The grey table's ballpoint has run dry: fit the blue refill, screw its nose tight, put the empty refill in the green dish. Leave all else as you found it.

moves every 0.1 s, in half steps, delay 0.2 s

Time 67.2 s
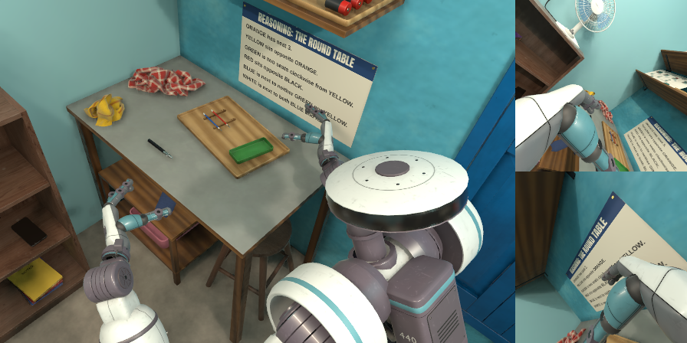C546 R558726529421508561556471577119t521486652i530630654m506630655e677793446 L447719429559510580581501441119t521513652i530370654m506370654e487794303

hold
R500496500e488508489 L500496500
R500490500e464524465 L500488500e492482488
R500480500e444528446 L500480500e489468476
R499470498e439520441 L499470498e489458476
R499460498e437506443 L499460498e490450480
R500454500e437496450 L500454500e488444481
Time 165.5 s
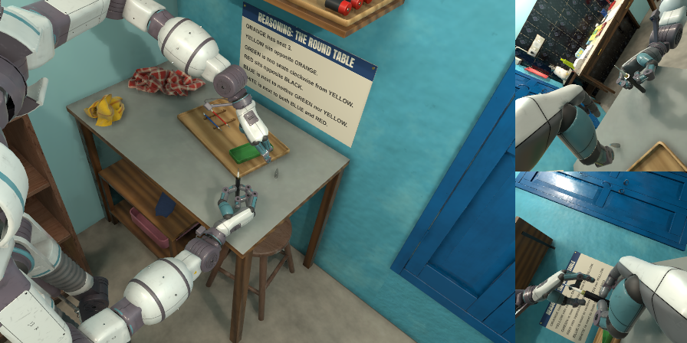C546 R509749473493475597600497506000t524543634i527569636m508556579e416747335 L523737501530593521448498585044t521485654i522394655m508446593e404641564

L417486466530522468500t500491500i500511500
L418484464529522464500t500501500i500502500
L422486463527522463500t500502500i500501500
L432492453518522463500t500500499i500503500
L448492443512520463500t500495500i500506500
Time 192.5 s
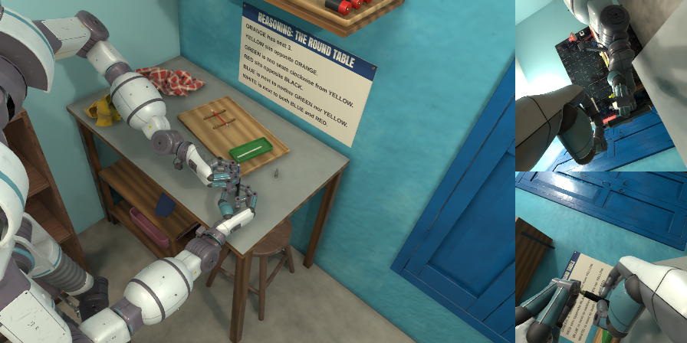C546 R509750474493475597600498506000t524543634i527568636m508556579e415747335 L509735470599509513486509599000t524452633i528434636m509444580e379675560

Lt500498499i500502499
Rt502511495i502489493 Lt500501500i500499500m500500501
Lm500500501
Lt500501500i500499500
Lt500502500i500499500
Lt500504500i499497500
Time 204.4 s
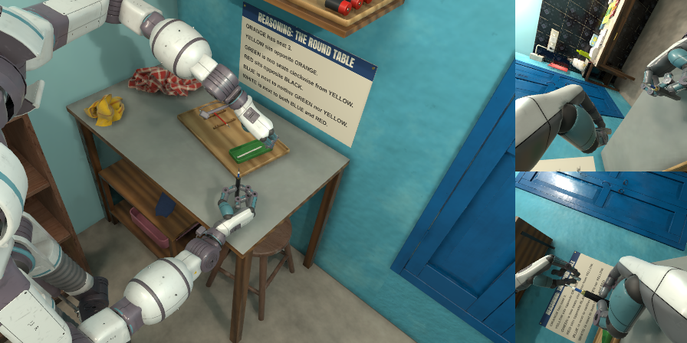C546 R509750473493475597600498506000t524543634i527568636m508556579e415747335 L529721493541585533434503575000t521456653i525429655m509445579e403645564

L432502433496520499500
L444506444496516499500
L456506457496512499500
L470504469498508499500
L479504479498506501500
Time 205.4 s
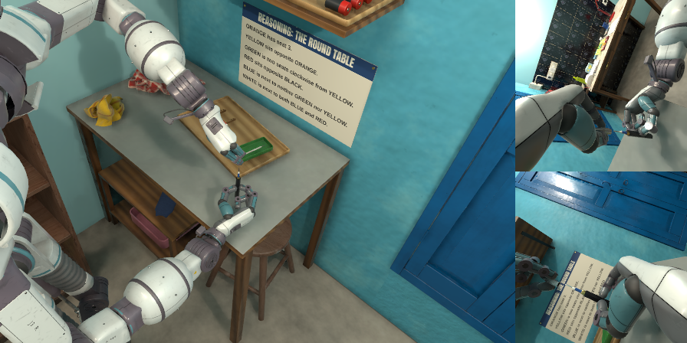C546 R509750474493475597600498506000t524543634i527568636m508556579e415747335 L507718471549585519451509586000t521456653i525429655m509445579e394645566

L504502499
L508506498498500501500
L510508497496500501500
L506508498
L502510499
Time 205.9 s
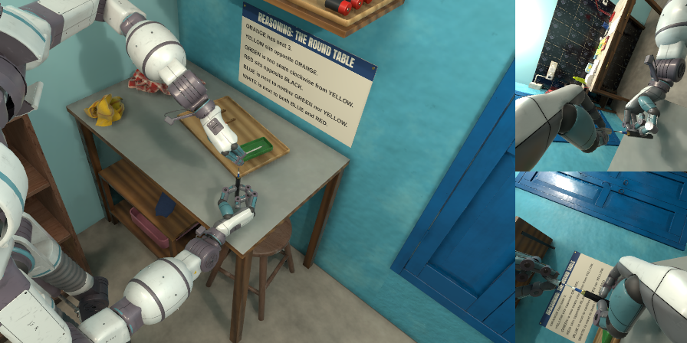C546 R509750474493475597600498506000t524543634i527568636m508556579e415747335 L507719471549585519450509586000t522456653i525429655m509444578e394646566

L500510500
L500510500
L500512500
L500512500
L500510500
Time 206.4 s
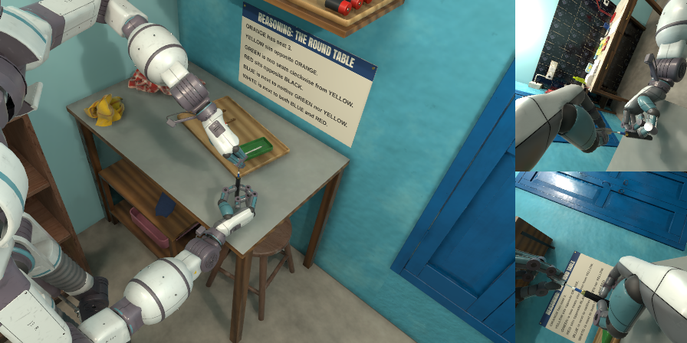C546 R509750474493475597600498506000t524543634i527568636m508556579e415747335 L508721471548586518450510586000t522456653i525429655m509444578e395647566

L500510500
L498510501
L498510501
L500510500
L500512500
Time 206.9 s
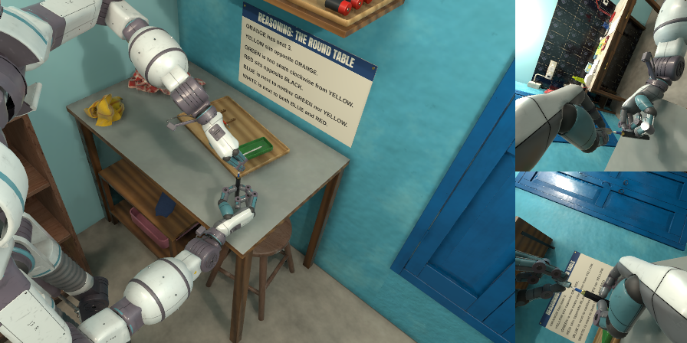C546 R509750474493475597600498506000t524543634i527568636m508556579e415747335 L508724471548586518450510586000t522456653i525429655m509444578e395648565

L500512500
L500510500
L500510500
L500510500
L500512500e506498498
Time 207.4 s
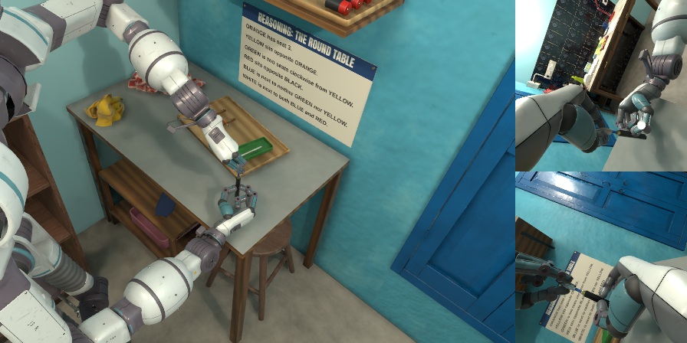C546 R509750474493475597600498506000t524543634i527568636m508556579e415747335 L508727471548586518450510586000t522456653i525429655m509444578e396650565

L500512500
L500510500
L499510498
hold
hold
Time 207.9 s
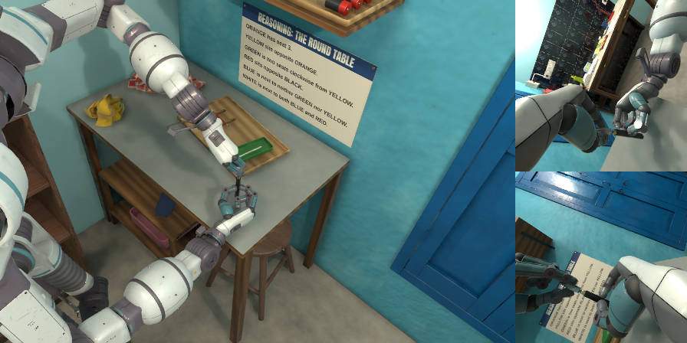C546 R509750474493475597600498506000t524543634i527568636m508556579e415747335 L508730471548586518450510586000t522456653i525429655m509444578e396650565

hold
hold
L499502502
L499504502
L498504501
L500504500
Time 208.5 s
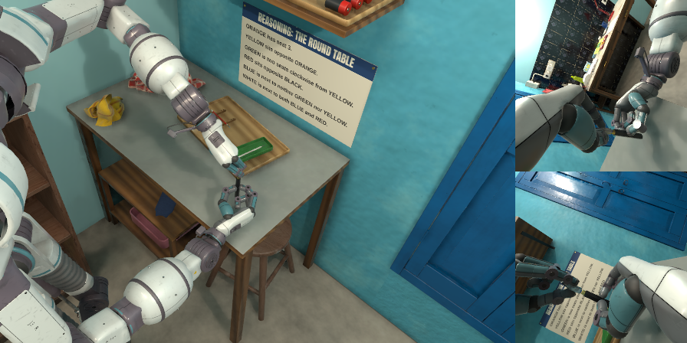C546 R509750473493475597600498506000t524543634i527568636m508556579e415747335 L508731471548586518450510586000t522456653i525429655m509444578e396651565

L498504501
hold
hold
L502500499
L504502499
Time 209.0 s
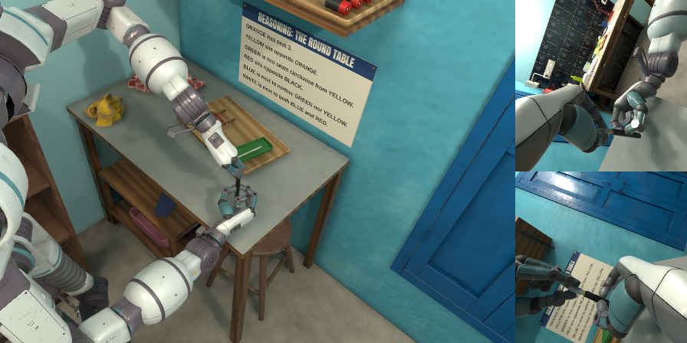C546 R509750474493475597600498506000t524543634i527568636m508556579e415747335 L508732471548586518450510586000t522456653i525429655m509444578e396651565

hold
hold
L498500501
L496500501
L496502501t503491497i501509497
